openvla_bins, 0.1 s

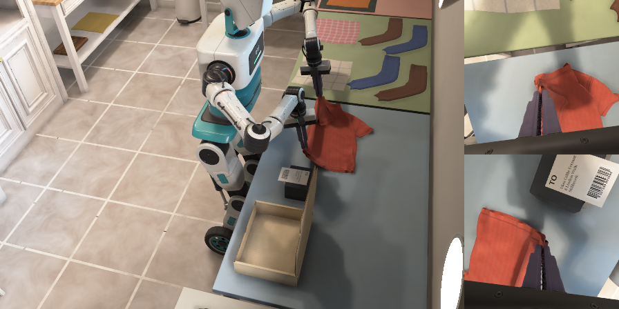R 300 -40 1956, 24 73 63, -97 14 21, 3. L 407 -285 2198, 24 74 63, 92 3 -38, 4. Base. Camera 1452, -7 -72 -69

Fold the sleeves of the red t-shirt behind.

122 131 133 129 127 129 12 122 131 134 129 127 129 10 128 128 128
